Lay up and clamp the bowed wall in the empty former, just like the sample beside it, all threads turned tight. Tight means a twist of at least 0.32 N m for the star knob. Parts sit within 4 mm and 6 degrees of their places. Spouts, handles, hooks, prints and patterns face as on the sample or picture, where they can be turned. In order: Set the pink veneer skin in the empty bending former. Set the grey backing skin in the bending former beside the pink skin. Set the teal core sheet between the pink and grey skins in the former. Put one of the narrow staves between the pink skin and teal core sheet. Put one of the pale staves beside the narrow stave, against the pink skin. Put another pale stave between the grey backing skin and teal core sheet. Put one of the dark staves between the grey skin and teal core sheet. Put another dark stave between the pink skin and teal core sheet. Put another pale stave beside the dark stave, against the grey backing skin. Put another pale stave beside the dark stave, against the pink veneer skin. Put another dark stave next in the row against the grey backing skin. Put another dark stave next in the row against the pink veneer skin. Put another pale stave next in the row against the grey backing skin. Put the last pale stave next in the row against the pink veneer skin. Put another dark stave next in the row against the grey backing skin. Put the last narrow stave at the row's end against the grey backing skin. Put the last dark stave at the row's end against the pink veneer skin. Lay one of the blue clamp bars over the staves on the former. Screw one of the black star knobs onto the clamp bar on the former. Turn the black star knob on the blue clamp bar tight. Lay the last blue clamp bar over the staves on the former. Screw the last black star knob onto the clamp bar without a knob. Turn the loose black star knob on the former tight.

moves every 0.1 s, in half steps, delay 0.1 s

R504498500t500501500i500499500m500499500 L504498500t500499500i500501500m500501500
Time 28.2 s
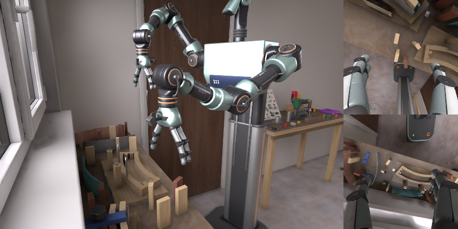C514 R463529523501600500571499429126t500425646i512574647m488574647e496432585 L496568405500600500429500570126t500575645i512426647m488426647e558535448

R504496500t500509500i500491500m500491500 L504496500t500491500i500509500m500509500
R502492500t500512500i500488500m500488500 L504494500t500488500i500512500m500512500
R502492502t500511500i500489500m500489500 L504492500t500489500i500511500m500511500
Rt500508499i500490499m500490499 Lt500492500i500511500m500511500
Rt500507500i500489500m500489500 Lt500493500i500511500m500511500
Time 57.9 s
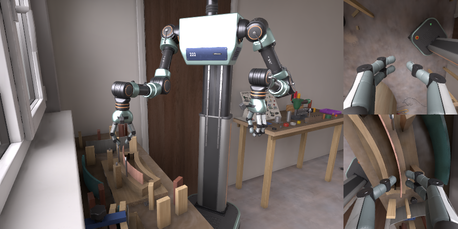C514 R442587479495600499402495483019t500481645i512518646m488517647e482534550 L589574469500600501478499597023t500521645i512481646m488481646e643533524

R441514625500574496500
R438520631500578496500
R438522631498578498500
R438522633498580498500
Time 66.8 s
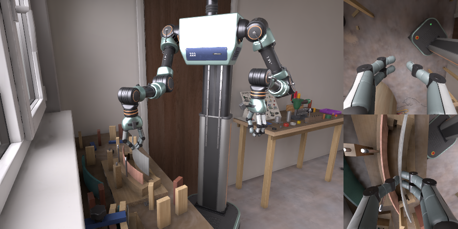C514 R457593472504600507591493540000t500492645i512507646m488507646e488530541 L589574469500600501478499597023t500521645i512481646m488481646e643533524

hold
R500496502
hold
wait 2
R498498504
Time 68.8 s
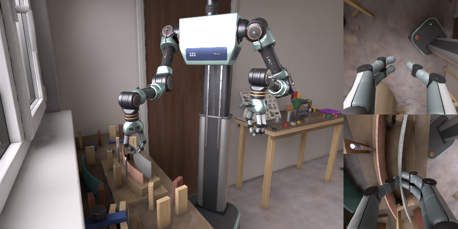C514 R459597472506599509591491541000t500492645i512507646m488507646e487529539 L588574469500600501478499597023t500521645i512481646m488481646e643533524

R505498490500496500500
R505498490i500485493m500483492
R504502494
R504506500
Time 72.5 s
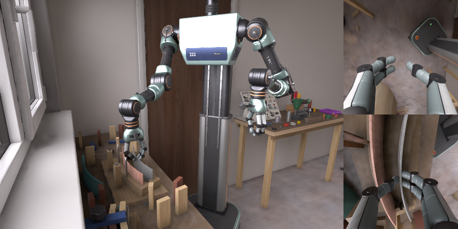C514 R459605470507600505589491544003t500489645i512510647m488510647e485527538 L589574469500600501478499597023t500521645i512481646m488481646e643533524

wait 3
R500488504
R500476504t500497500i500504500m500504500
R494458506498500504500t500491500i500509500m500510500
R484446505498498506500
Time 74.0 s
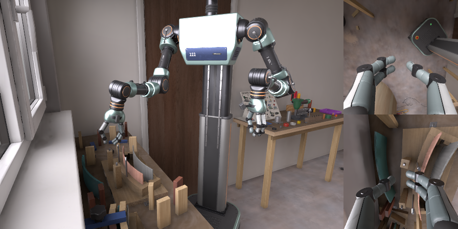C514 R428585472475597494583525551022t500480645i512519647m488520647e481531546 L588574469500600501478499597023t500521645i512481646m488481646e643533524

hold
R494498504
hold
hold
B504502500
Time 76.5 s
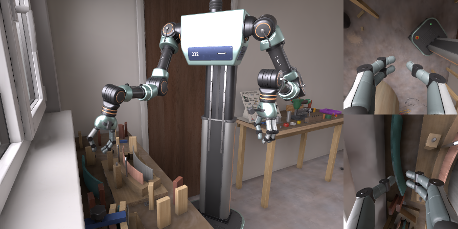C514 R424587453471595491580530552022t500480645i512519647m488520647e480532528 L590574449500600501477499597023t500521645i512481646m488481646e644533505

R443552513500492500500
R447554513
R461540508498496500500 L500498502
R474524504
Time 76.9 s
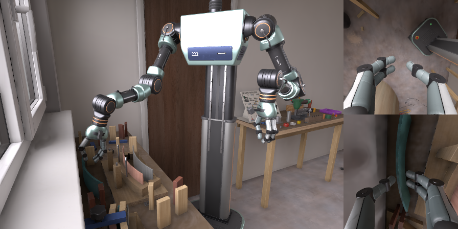C514 R413598454471595490578529555022t500480645i512519647m488520647e472528527 L590574450500600501477499597023t500521645i512481646m488481646e644533505

R490510503500498500500
R498500502
hold
hold
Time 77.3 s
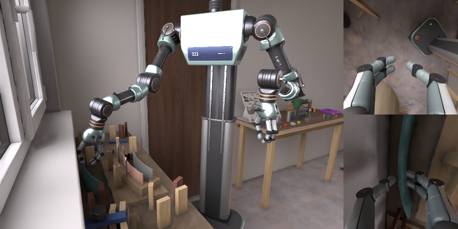C514 R411601454471595490578529556022t500480645i512519647m488520647e469526526 L590574449500600501477499597023t500521645i512481646m488481646e644533505

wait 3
R502498500
hold
R502498500
hold
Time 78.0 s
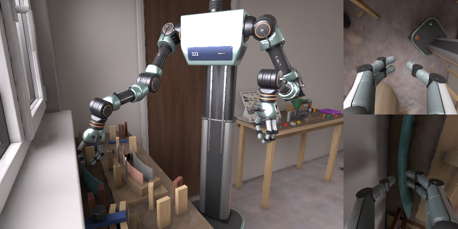C514 R411601454471595490577529556022t500480645i512519647m488520647e469526525 L590574449500600501477499597023t500521645i512481646m488481646e644533505

hold
R498504500
R496514498
R492526496
R490534493498498502500
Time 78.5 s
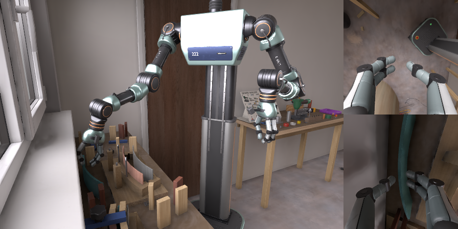C514 R410602454471595490578529556022t500480645i512519647m488520647e469525524 L590574449500600501477499597023t500521645i512481646m488481646e644533505

R492530496
R496520500
R498508500500500500500
hold
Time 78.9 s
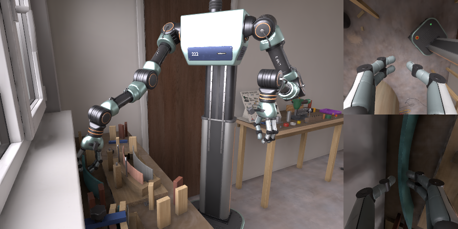C514 R409608452471595489577530556022t500480645i512519647m488520647e466521520 L590574449500600501477499597023t500521645i512481646m488481646e644533505

R500496502
Rt500503501i500496500m500495500
Rt500504501i500495500m500494500
Rt500505500i500495500m500494500
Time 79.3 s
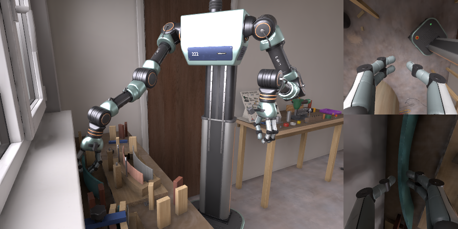C514 R409609452471595489577530556021t500480645i512519647m488519647e466520519 L590574449500600501477499597023t500521645i512481646m488481646e644533505

Rt500506500i500495500m500494500
Rt500506500i500495500m500494500
Rt500505500i500495500m500494500
Rt500501500i500495500m500498500
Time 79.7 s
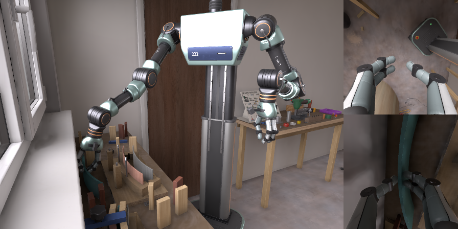C514 R409609452471595489577530556008t500487646i512513647m488512647e466520519 L590574449500600501477499597023t500521645i512481646m488481646e644533505

Rt500505498i500497499m500495498
Rt500514494i500492496m500490495
Rt500521489i500487493m500485492
Rt500523488i500485493m500483492
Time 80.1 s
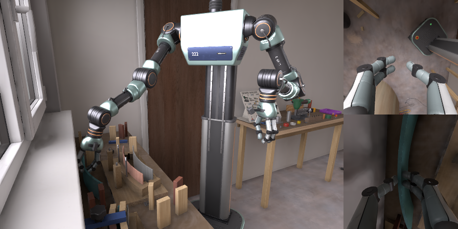C514 R409609452471595489577530556004t500488646i512510646m488510647e466520519 L590574449500600501477499597023t500521645i512481646m488481646e644533505

R504492504i500485493
R506484504t500521489
R508474504
R510462505t500519490i500484493m500482492
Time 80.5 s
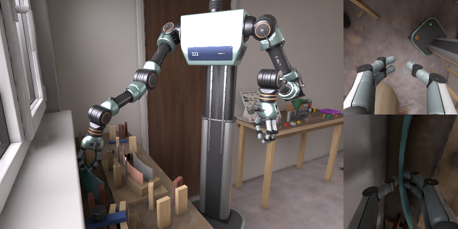C514 R409607453471595489577530557002t500491645i512511647m488510647e467521520 L590574449500600501477499597023t500521645i512481646m488481646e644533505

R514456507
R516456507
R512470505
Ri500483492
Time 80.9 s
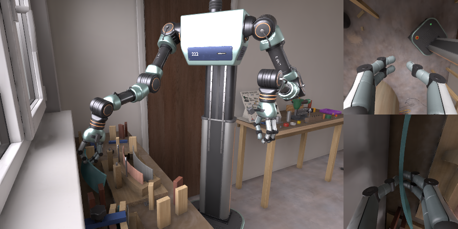C514 R412599453471595489577530556002t500491644i512511647m488510647e470527525 L590574449500600501477499597023t500521645i512481646m488481646e644533505

hold
hold
R500496502
hold
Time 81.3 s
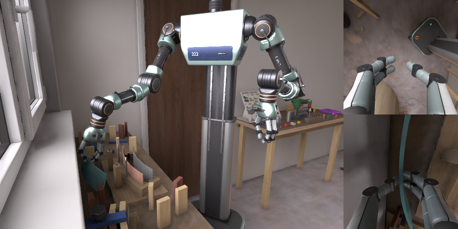C514 R412599453471595489577530557002t500491644i512511647m488510647e470527526 L590574449500600501477499597023t500521645i512481646m488481646e644533505

R506488504
R512476507502502498500
R525454512504504496500
R543424519506506494500
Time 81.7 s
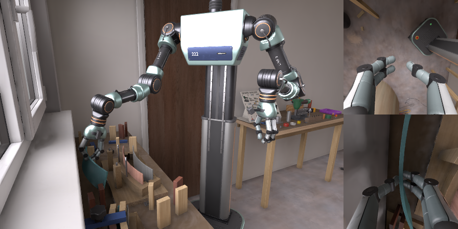C514 R413596454472595490578529556002t500491644i512511647m488510647e471528527 L590574449500600501477499597023t500521645i512481646m488481646e644533505

R559404523507508490500t500518491i500482491m500481491
R567396526509510490500
R574408530511510489500
R586430535513512485500
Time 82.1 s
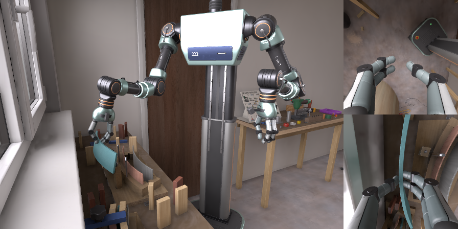C514 R425577459477597496582522553002t500491644i512511647m488510647e476531530 L590574450500600501477499597023t500521645i512481646m488481646e644533505

R594458538513512483500
R594484538513514483500
R584514535511512485500
R570544530511510489500
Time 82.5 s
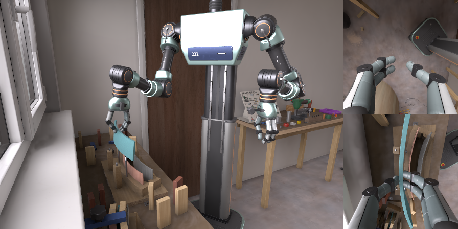C514 R444570466488599506588508547002t500491644i512511647m488510647e485534530 L590574449500600501477499597023t500521645i512481646m488481646e644533505

R549570521507506490500
R527586512504504494500
R514582509
R506562504
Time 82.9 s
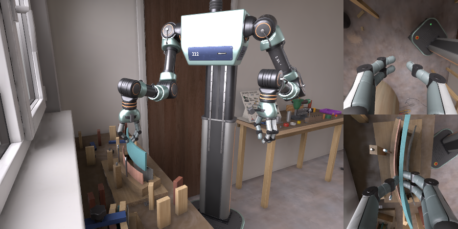C514 R453586470493599511590501543002t500491644i512511647m488510647e492537533 L590574449500600501477499597023t500521645i512481646m488481646e644533505

R500534502
R500512502t500517492
hold
hold
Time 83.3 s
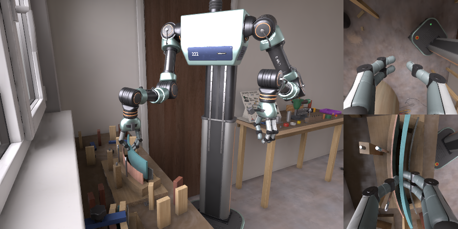C514 R453592470493599511590501543002t500491645i512511647m488510647e493537534 L590574449500600501477499597023t500521645i512481646m488481646e644533505

hold
R500500502500500498500
R500504502
R500508502498500498500
R500510502
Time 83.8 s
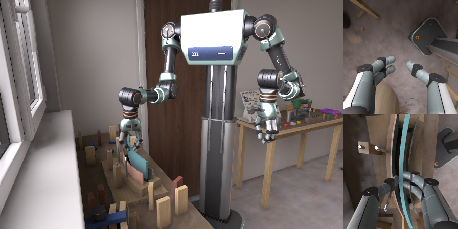C514 R453593470494599511590500543002t500491645i512511647m488510647e492537534 L590574449500600501477499597023t500521645i512481646m488481646e644533505

R500510502
R500508502
R496506500
R494502498
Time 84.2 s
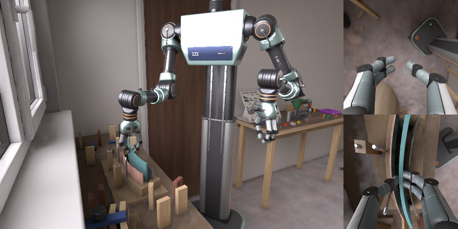C514 R453595470495599511590500543002t500491645i512511647m488510647e492537535 L590574449500600501477499597023t500521645i512481646m488481646e644533505

R496498496500498500500
R500498492500496500500
R505500490
R506502492498496500500
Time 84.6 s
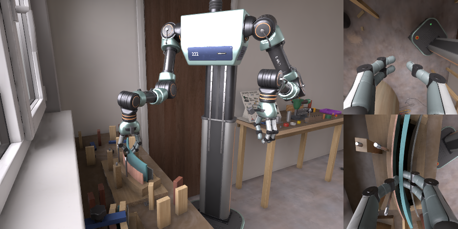C514 R453596469495599511590500544002t500491645i512511647m488510647e491537534 L590574449500600501477499597023t500521645i512481646m488481646e644533505

R508502494
R506504498498498498500
R502504502
R500504504
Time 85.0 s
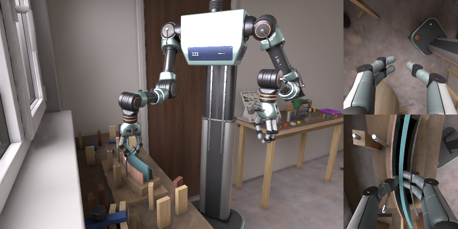C514 R454597467495599510589500546002t500491645i512511647m488510647e492536533 L590574449500600501477499597023t500521645i512481646m488481646e644533505

hold
R502500502500502500500
R502500502
R502504504498502500500
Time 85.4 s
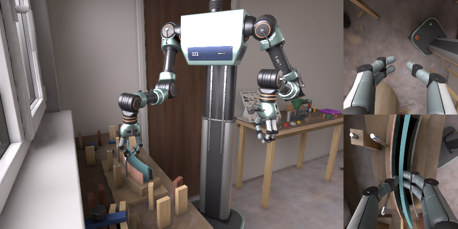C514 R454598467495599510589500546002t500491645i512511647m488510647e492537533 L590574449500600501477499597023t500521645i512481646m488481646e644533505

R500506506496500498500
R498508506
R498508504t500516493i500481491m500481490
R498510504498500500500
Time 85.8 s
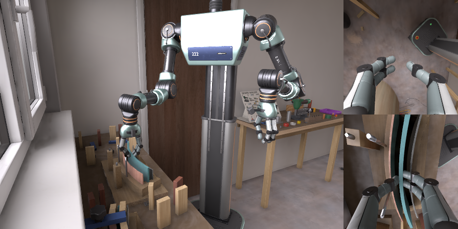C514 R454599468496600508589500546002t500491645i512511647m488510647e491537534 L590574449500600501477499597023t500521645i512481646m488481646e644533505

R498510504
R500510504498500500500
R500506502
R500502504498500500500
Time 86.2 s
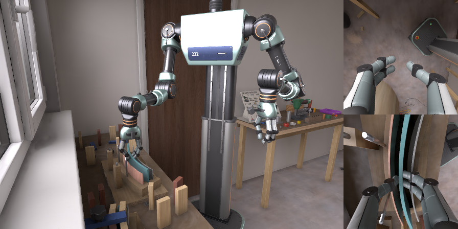C514 R454602468497600507589500546002t500490645i512510646m488510647e491537535 L590574449500600501477499597023t500521645i512481646m488481646e644533505

hold
R500498502
hold
R500498502
Rt500510496i500489495m500488495
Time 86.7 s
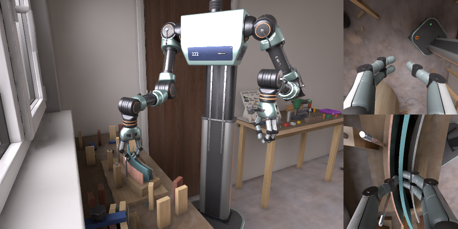C514 R454603468497600506589500546002t500490645i512510646m488510647e491537535 L590574449500600501477499597023t500521645i512481646m488481646e644533505

Rt500502499i500498499m500498499
Rt500499500i500501500m500501500
Rt500498500i500502500m500503500
Rt500498500i500502500
hold
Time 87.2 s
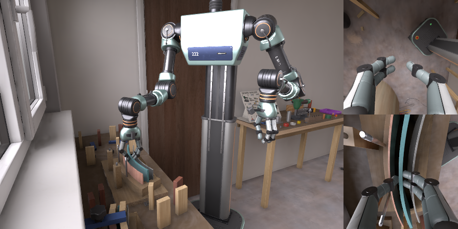C514 R454603468497600506589500546007t500488646i512512647m488511647e491537535 L590574449500600501477499597023t500521645i512481646m488481646e644533505

hold
Rm500501500
hold
Rm500502500
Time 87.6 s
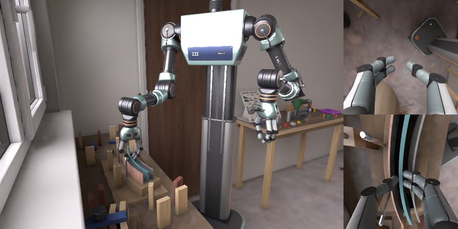C514 R454602468497600506589500546009t500487645i512513647m488512647e491537535 L590574449500600501477499597023t500521645i512481646m488481646e644533505

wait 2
R500484502t500494500i500506500m500508500
R500468504t500490500i500509500m500514500
R498454506500506500500i500509500m500511500
R497450514500518500500t500494500m500505500
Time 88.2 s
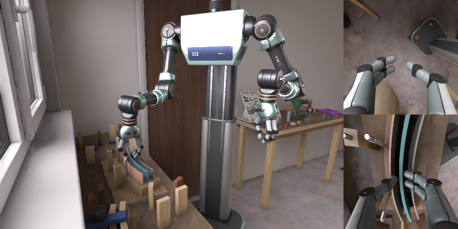C514 R453600468497600506589500546019t500482645i512517647m488519647e491537535 L590574449500600501477499597023t500521645i512481646m488481646e644533505

R488454525498538500500
R482460539498556498500m500499500
R475466553498576498500
R470470560498588500500m500499500
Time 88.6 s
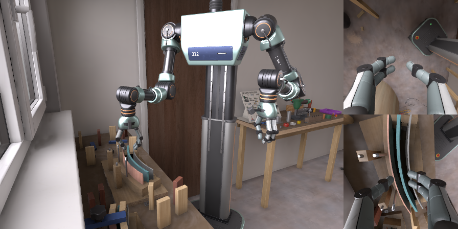C514 R451591472498600506597500523030t500477646i512523647m488524647e489539539 L590574449500600501477499597023t500521645i512481646m488481646e644533505

R470484566498596500500
R470496566498600500500
R470506566498600500500
R468510564498598502500
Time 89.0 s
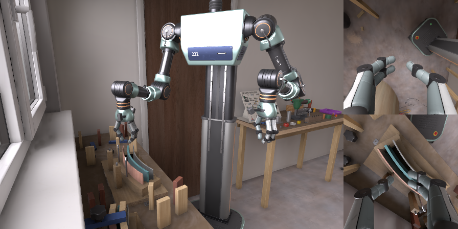C514 R445587485502600505591500459029t500476646i512523647m488523647e482540551 L590574449500600501477499597023t500521645i512481646m488481646e644533505

R470510564498598502500
R470510566500600502500
R470510566500600502500
R470510564500598502500
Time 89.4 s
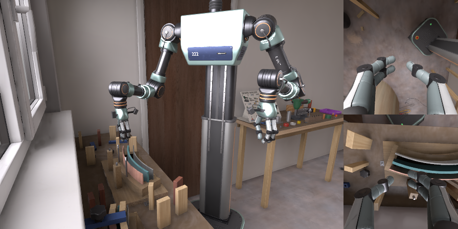C514 R439589498503600502544500410029t500476646i512523647m488523647e473539567 L590574449500600501477499597023t500521645i512481646m488481646e644533505

R472512564498600502500
R472510564500598502500
R470510566500600502500
R470510562500598502500
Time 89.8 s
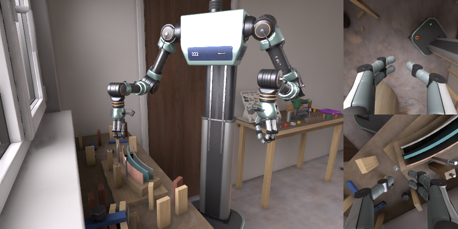C514 R433592511502600500475500403029t500476646i512523647m488523647e465533583 L590574449500600501477499597023t500521645i512481646m488481646e644533505

R472510562500598502500
R472510564502598502500
R474508561502590502500
R477508553500580500500
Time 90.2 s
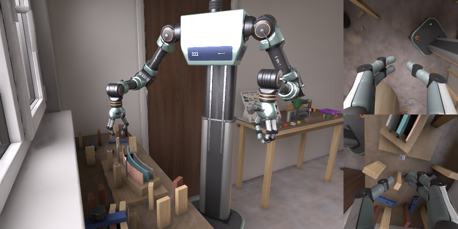C514 R427594524501600500419500441029t500476646i512523647m488523647e458524596 L590574449500600501477499597023t500521645i512481646m488481646e644533505

R484506539500560500500
R491502523500538500500
R497500512500518500500
hold
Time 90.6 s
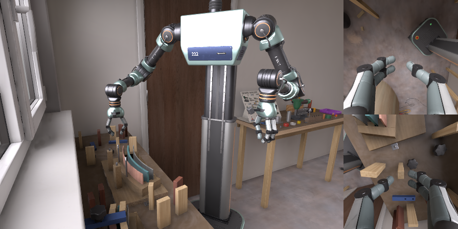C514 R423596532501600500402501481029t500476646i512523647m488523647e453517602 L590574450500600501477499597023t500521645i512481646m488481646e644533505

hold
hold
R502506500
R502514500
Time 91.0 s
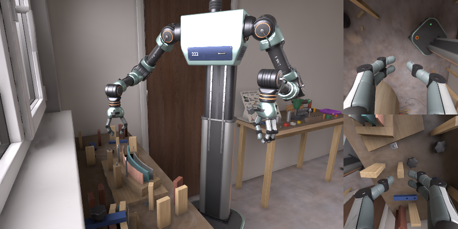C514 R422596532501600500401501484029t500476646i512523647m488523647e453516602 L590574449500600501477499597023t500521645i512481646m488481646e644533505

R502524500
R502532500t500503500i500497500m500497500
R502530502t500505499i500496499m500497499
R502520502t500502500i500497500m500497500
